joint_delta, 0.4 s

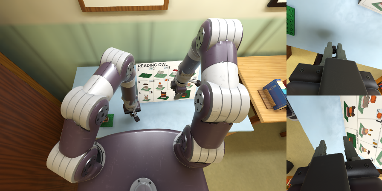R joints 9 26 33 105 1 16 -95, 388 -242 213, 0 1 -100, 100 -9 0, 49. L joints -31 50 28 103 -19 -2 55, 332 23 98, 0 -2 -100, 10 -99 2, 15. Torso joints 789. Base. Camera 8 -8 927, 48 -5 -88, -10 -99 0

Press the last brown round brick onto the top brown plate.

R500499500501499499501500 L691345676461267519220485
